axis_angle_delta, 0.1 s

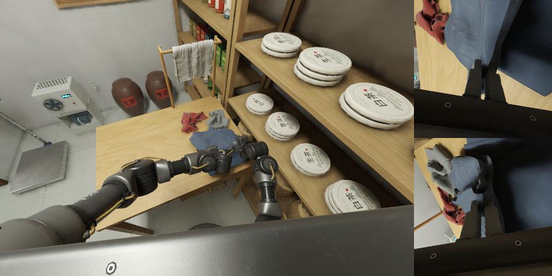R 574 -214 911, 65 20 -73, -70 -21 -68, 8. L 528 -58 910, 64 19 -74, -71 -22 -67, 6. Base. Head -6 54. Camera 123 -7 1628, 58 -6 -81, -10 -100 0

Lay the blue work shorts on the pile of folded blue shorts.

right position: -1.7 -0.4 -1.5; rotation: 0.28 -0.95 -0.12 0.7; gripper: 0.4
left position: -1.8 -0.5 -1.5; rotation: 0.66 -0.75 -0.07 0.8; gripper: 0.5
base: 0.0 0.0 0.0
